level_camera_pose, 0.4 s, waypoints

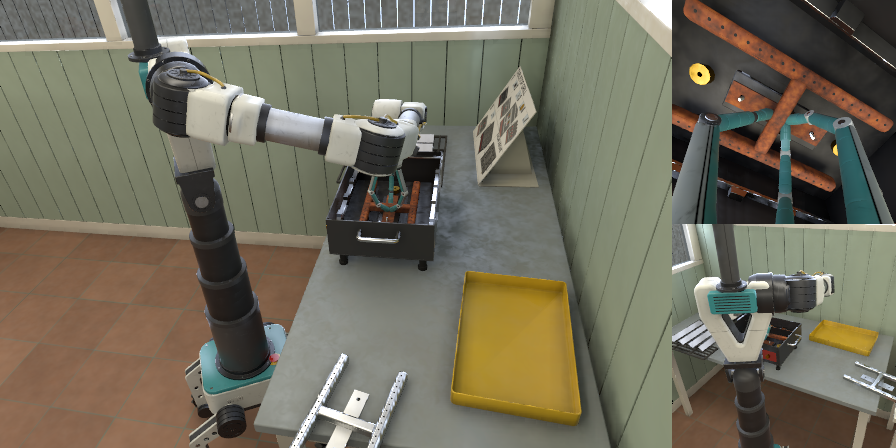R 87 824 1251, 0 100 0, -22 0 -98, 13, tips 0 -24 198, 6 5 196, -5 5 195. Base. Camera 908, -5 57 82, 100 9 0
R522706563500600500478500402013t500500500i500500500m500500500 B500500500

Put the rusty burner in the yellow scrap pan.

R522690563500600500478500402016t500533488i497479494m506477493
